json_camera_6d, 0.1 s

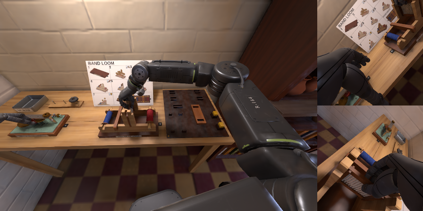R -147 5 531, 7 71 70, -100 7 3, 6, tips 13 30 104, 19 48 103, 4 48 101, -8 34 56, -17 33 50. L -453 94 332, 0 70 72, -18 70 -69, 81, tips 13 10 103, 18 -89 104, 3 -90 105, -11 -90 102, -24 -88 86. Base. Head -14 46. Camera 542, 0 -70 -72
{"right": {"position": [-0.147, 0.005, 0.531], "rotation": [0.030, 0.705, -0.709, -0.997, 0.070, 0.027], "gripper": 0.006, "thumb": [0.013, 0.030, 0.104], "index": [0.019, 0.048, 0.103], "middle": [0.004, 0.048, 0.101], "ring": [-0.008, 0.034, 0.056], "little": [-0.017, 0.033, 0.050]}, "left": {"position": [-0.453, 0.094, 0.332], "rotation": [0.983, 0.132, -0.127, -0.183, 0.704, -0.686], "gripper": 0.081, "thumb": [0.013, 0.010, 0.103], "index": [0.018, -0.089, 0.104], "middle": [0.003, -0.090, 0.105], "ring": [-0.011, -0.090, 0.102], "little": [-0.024, -0.088, 0.086]}, "base": [0.000, 0.000, 0.000], "head": [-0.249, 0.800]}

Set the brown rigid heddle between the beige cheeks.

{"right": {"position": [-0.144, -0.011, 0.514], "rotation": [0.030, 0.705, -0.709, -0.997, 0.069, 0.027], "gripper": 0.036, "thumb": [0.013, 0.010, 0.103], "index": [0.019, 0.066, 0.105], "middle": [0.005, 0.065, 0.104], "ring": [-0.008, 0.034, 0.056], "little": [-0.017, 0.033, 0.050]}, "left": {"position": [-0.453, 0.094, 0.332], "rotation": [0.983, 0.132, -0.127, -0.184, 0.704, -0.686], "gripper": 0.081, "thumb": [0.013, 0.010, 0.103], "index": [0.018, -0.089, 0.104], "middle": [0.003, -0.090, 0.105], "ring": [-0.011, -0.090, 0.102], "little": [-0.024, -0.088, 0.086]}, "base": [0.000, 0.000, 0.000], "head": [-0.248, 0.800]}
